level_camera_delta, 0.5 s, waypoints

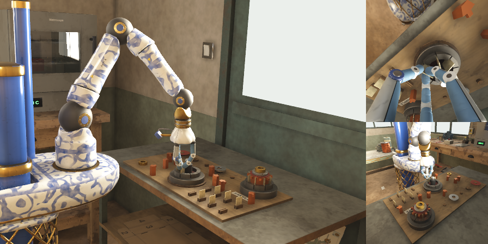R 20 496 1442, 4 100 5, 52 -6 85, 4, tips 0 -17 147, 5 1 146, -7 1 146. Base. Camera 583, 1 23 97, 100 -5 0

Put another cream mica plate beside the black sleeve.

R502508504495500503502t500503499i485498491m516498492 B500500500
